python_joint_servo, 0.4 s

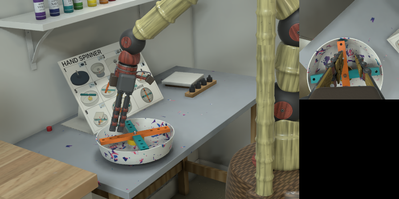R joints -27 -9 36 101 13 38 -40, 481 279 111, 16 24 -96, 85 -53 1, 35. Torso joints 25. Base. Camera -615 1110 703, 70 -63 -35, -69 -72 -8
arm.servo_j([-0.478, -0.158, 0.632, 1.754, 0.227, 0.670, -0.698])
arm.gripper.move(0.035)
torso.move(0.025)
base.move(0.000, 0.000, 0.000)

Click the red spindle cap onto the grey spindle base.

arm.servo_j([-0.473, 0.051, 0.572, 1.544, 0.097, 0.676, -0.324])
arm.gripper.move(0.032)
